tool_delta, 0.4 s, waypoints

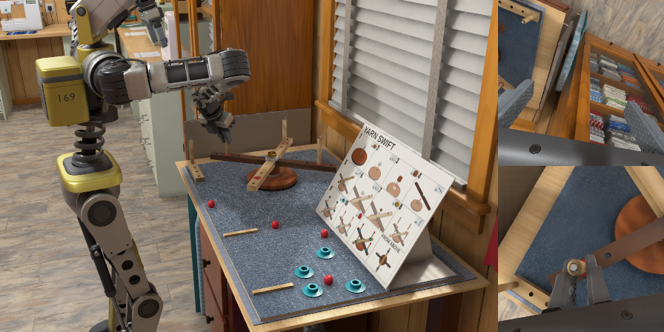R -91 633 1750, 29 86 43, 83 0 -56, 13. L -335 340 2002, 23 97 11, -43 0 90, 110. Base. Camera 778, -1 39 92, 100 2 0

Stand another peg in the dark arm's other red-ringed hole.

R497500505500500500487 L500500500 B500500500
